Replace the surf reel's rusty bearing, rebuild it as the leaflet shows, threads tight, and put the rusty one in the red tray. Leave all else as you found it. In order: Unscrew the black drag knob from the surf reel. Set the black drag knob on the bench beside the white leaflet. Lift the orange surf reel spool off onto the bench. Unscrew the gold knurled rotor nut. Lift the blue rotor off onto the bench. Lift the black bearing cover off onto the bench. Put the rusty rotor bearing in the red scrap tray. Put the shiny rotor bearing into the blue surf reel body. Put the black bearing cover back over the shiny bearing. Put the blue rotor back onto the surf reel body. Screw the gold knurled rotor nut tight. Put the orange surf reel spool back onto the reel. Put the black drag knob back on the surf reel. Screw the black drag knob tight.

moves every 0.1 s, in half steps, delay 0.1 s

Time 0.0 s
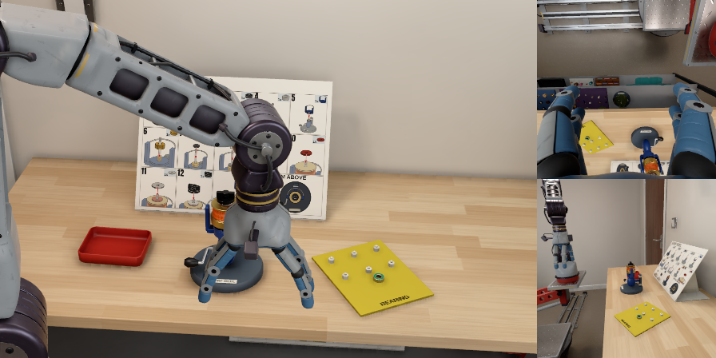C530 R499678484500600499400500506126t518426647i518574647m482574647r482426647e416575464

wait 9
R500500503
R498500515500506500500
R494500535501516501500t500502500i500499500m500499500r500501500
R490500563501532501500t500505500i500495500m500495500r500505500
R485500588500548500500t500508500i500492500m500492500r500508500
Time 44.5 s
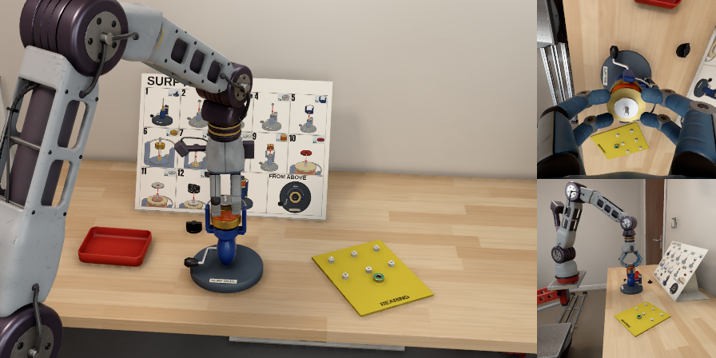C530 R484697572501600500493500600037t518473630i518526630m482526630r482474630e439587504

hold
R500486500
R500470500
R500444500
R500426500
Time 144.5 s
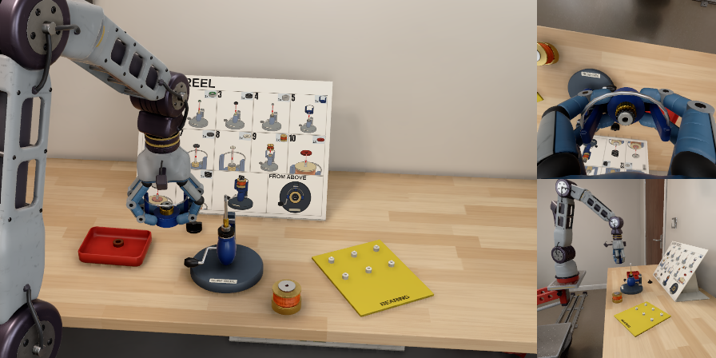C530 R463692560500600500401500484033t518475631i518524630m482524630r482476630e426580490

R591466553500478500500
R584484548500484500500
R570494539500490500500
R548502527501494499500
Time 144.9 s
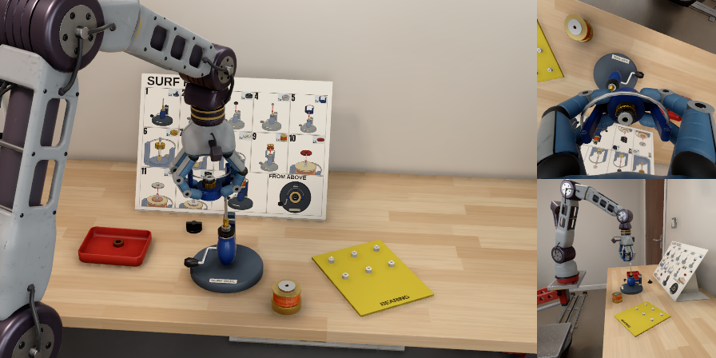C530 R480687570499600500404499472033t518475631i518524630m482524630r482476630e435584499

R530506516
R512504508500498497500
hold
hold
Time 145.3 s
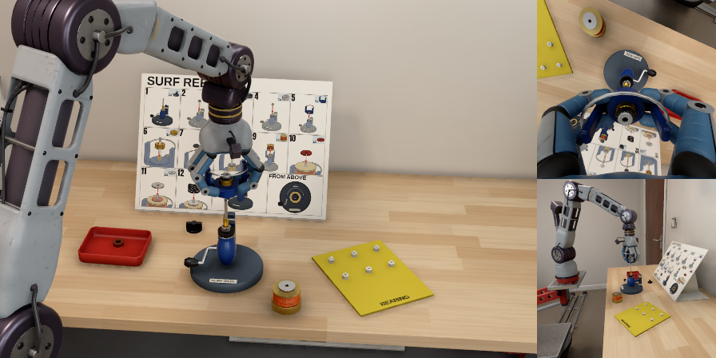C530 R484688572500600500405500470033t518475631i518524630m482524630r482476630e437586501

hold
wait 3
R500516500
R500532500
R500540500
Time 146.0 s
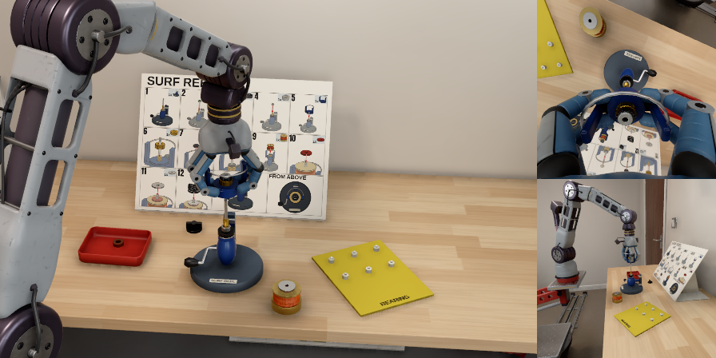C530 R484690572501600500405501470033t518475631i518524630m482524630r482476630e438586502

R499542499
R499546499
R500544500
R500540500
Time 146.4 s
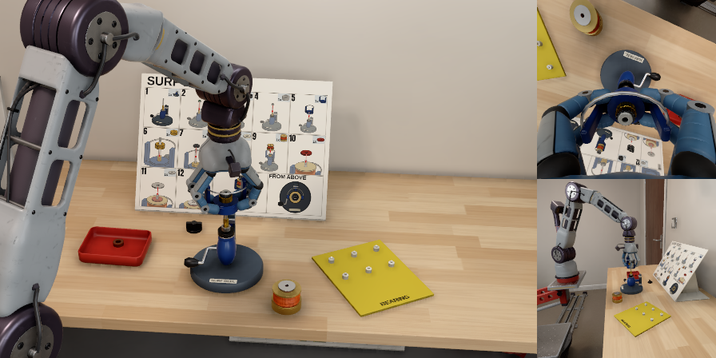C530 R484700572500600500405500470033t518475631i518524630m482524630r482476630e440588506

R500532500
R500518500
Rt500505498m500490495
R500500500
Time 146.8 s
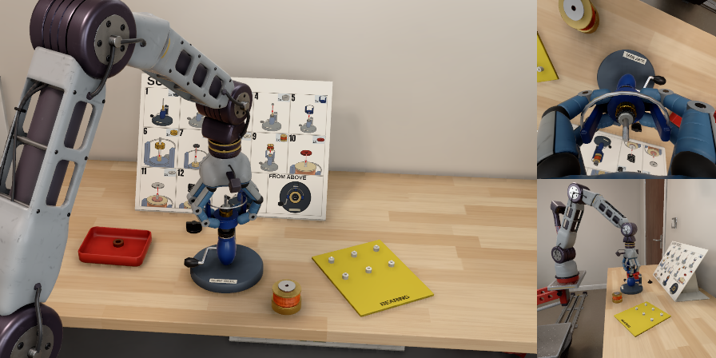C530 R484705572500600500405500470033t518475631i518524630m482524630r482476630e441590508

hold
Rt500507497i500489495m500488494r500512494
R500504500t500511496i500484492m500483491r500518491
R500508500i500483491m500482490
R500508500t500511495
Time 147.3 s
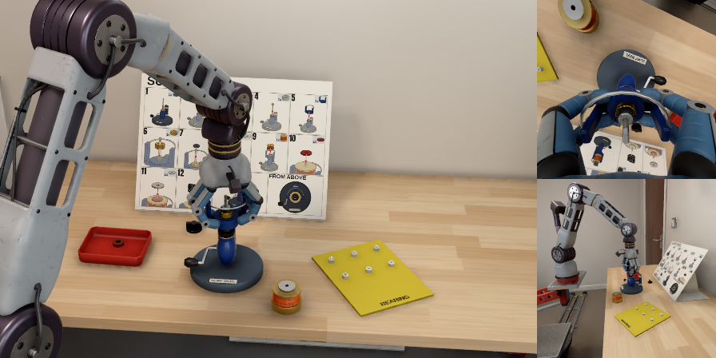C530 R484706572500600500405501470033t518475631i518524630m482524630r482476630e441590508

R501506499
R501506499
R500506500
R500508500
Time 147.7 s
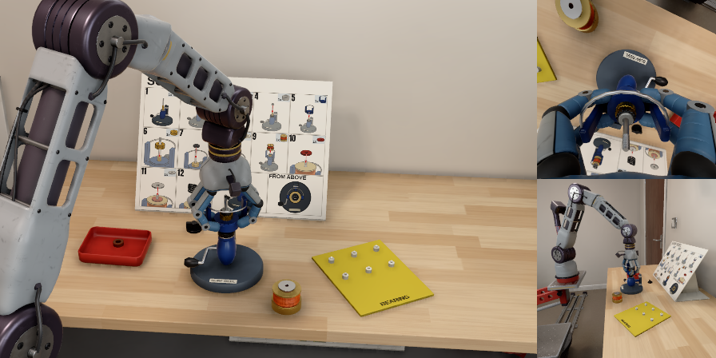C530 R484707572501600500405501470033t518475631i518524630m482524629r482476630e441590508

R500506500
R501506499
R501508499
R501510499
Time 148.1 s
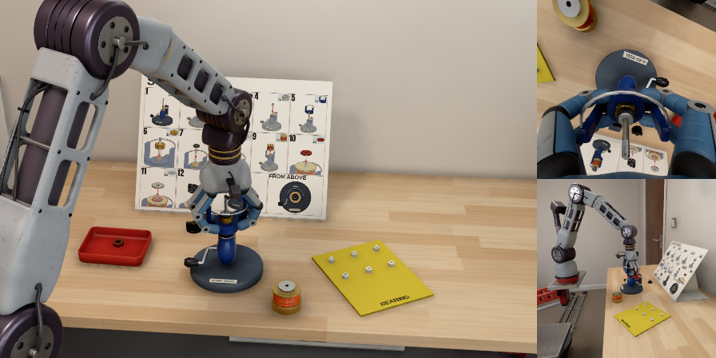C530 R484709572501600500405501470033t518475631i518524630m482524630r482476630e442591509

R500510500
R500510500
R501510499
R501512499
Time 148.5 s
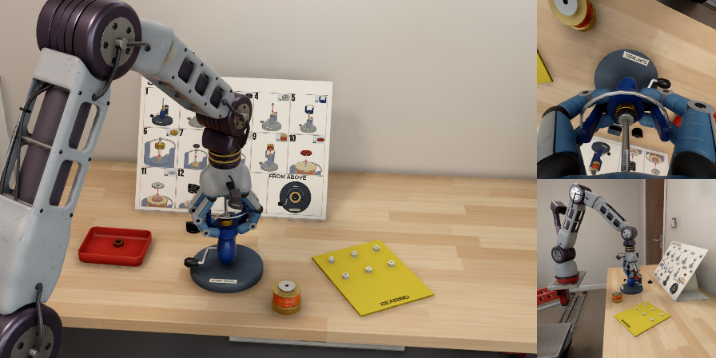C530 R484711572501600500405501470033t518475631i518524630m482523629r482476630e442591510

R500500500
hold
hold
hold
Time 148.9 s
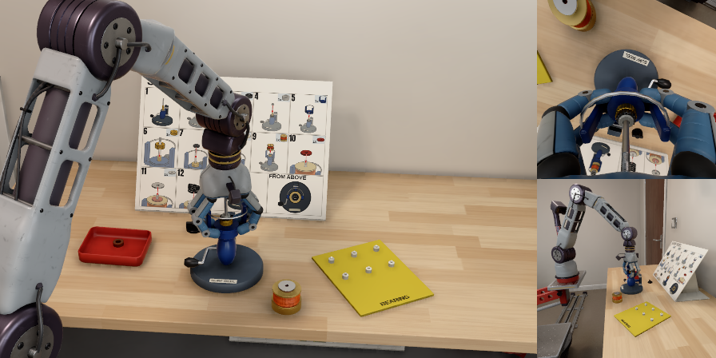C530 R484711572501600500405501470033t518475631i518524630m482523629r482476630e442591510

hold
hold
R501498499
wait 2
Rt500508497i501487494m501486493r501514493
Rt500503499i500495498m500495498r500505498
Rt500499500i500500501m500500501r500500501
Ri500501500m500501500r500499500
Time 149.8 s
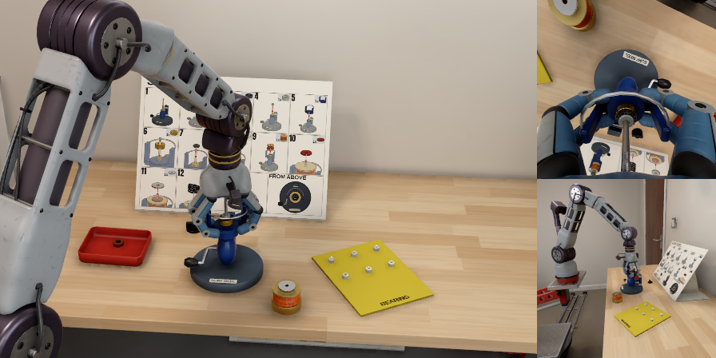C530 R484711572501600500405501470033t518475631i518524630m482524630r482476630e442591510

Rt500498500m500501500
Ri500501499m500501499r500498499
Rt500497500i500503500m500503500r500496500
Rt500495500i500507500m500506500r500494500
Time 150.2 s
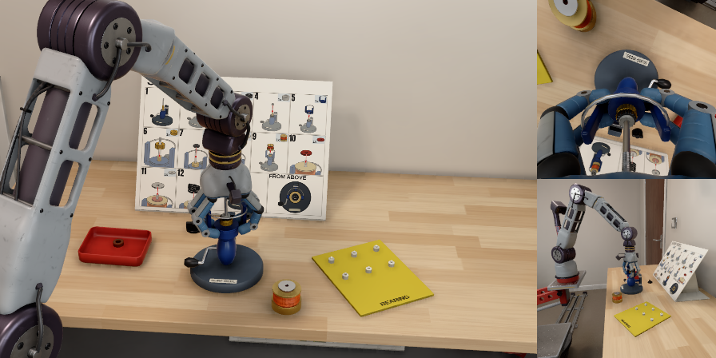C530 R484711572500600500405501470036t518473631i518525630m482525630r482474630e443591510

Rt500496500i500505500m500507500
Rm500504500r500498500
Ri500501500
hold
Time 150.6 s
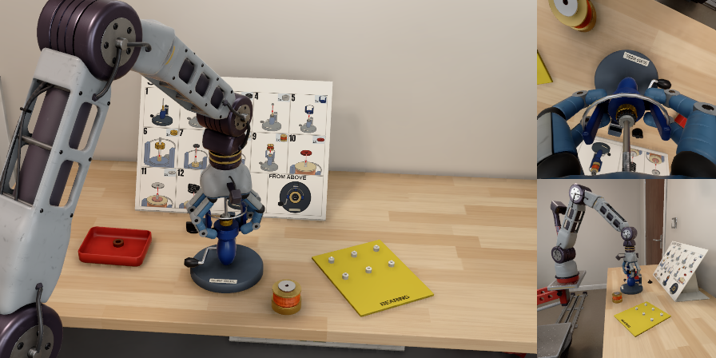C530 R484711572500600500405501470046t518468631i518531630m482531630r482469631e443591510

hold
R499496501t500496504i500505505m500504505r500495505
R500492500t500497505i500503503m500502503r500497503
R500488500t500496505i500505506m500505506r500495506
R500486500t500498503i500501501m500501501r500499501
R500484500t500497503i500504505m500504505r500496504
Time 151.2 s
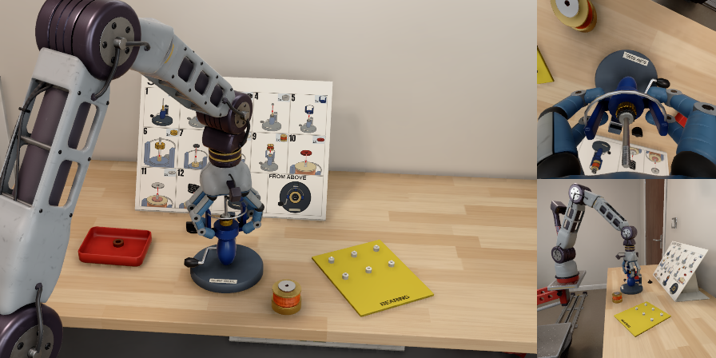C530 R484709572500600500405500470054t518465636i518535634m482535634r482465635e442591509

R500482500t500498503i500500501m500500501r500499500
R500480500t500497503i500503505m500503505r500497505
R500482500t500495506i500506508m500506508r500495508
R501484501t500492507i500509509m500509509r500491509
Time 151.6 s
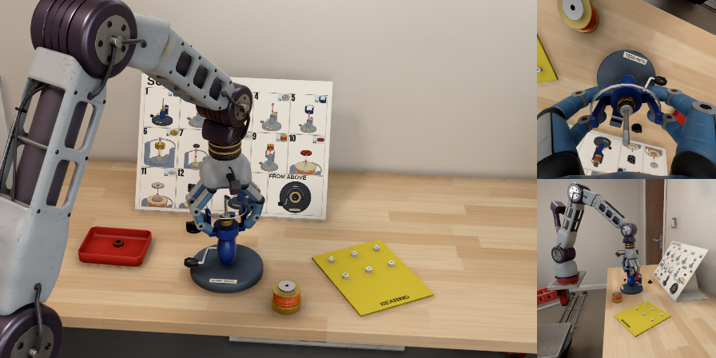C530 R484705572501600500405501470062t518461640i518539639m482539639r482461639e441589507

R501484501t500490505i500510505m500510505r500490505
R500486500t500489502i500510502m500510502r500490502
R500492500
R500496500
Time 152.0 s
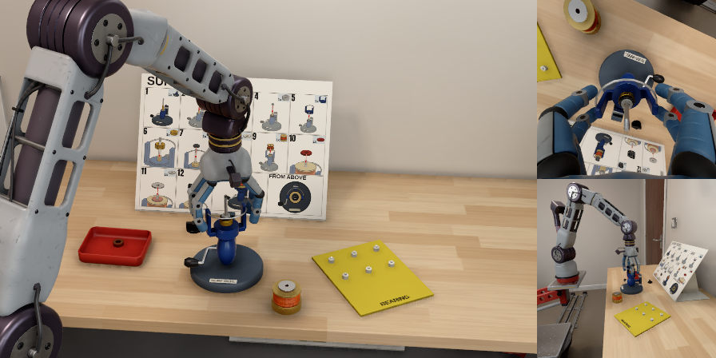C530 R484702572500600500405501470087t518448647i518551647m482551646r482449646e440589506

Rr500498500
hold
hold
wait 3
R501500510499530501500
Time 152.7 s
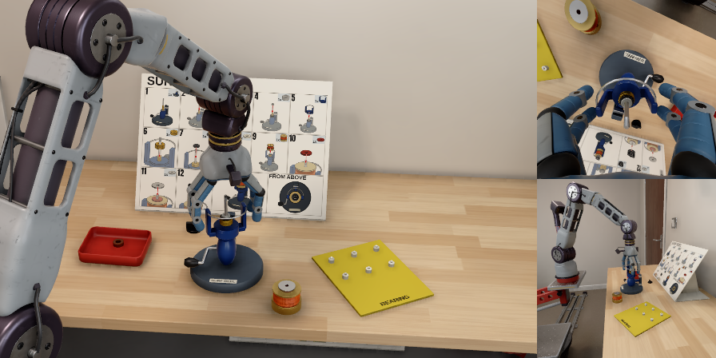C530 R484701572500600500405501470091t518446646i518554647m482554647r482446646e440589506

R503500519499558501500
R503502521500566500500
R503500519500558500500t500503500i500499500m500498500r500502500
R502504511500536500500t500502500i500499500m500499500r500501500
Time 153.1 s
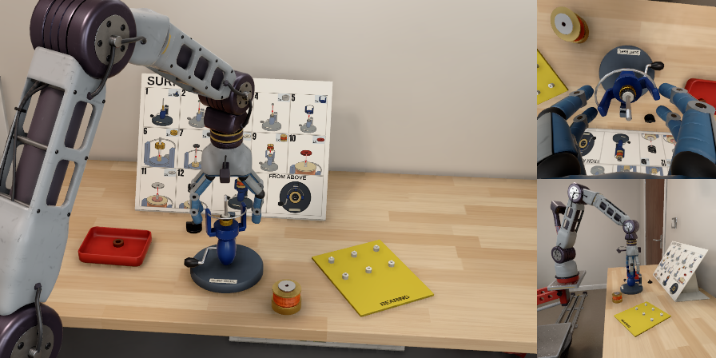C530 R485701575500600500400500503091t518446646i518554647m482554647r482446646e441590508

R501506504t500505500i500494500m500493500r500507500
R500508500t500501500i500499500m500498500r500502500
R500510500t500503500i500497500m500496500r500504500
R500512500t500505500i500495500m500495500r500505500
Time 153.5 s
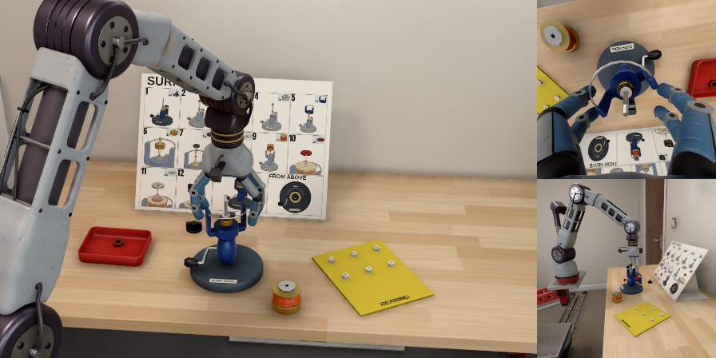C530 R485703577500600500402500519085t518450646i518551647m482549646r482450646e442591510

R500512500t500509496i500491497m500493498r500507498
R500512500t500509493i500489492m500491493r500509493
R500512500t500508492i500489488m500490489r500510489
R500508500t500507490i500490487m500490486r500510486
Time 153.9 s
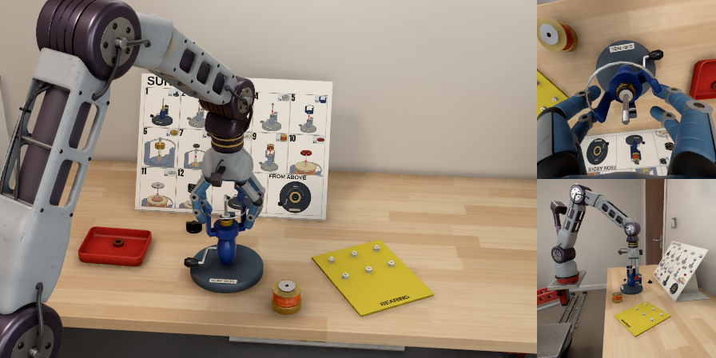C530 R485705577500600500402500518063t518460641i518539642m482540642r482460642e442592511

R500506500t500505493i500496493m500491491r500509491
Rt500506493i500496495m500491495r500509495
Rt500506497i500496499m500496499r500504499
Rt500506498i500496499m500496499r500504499
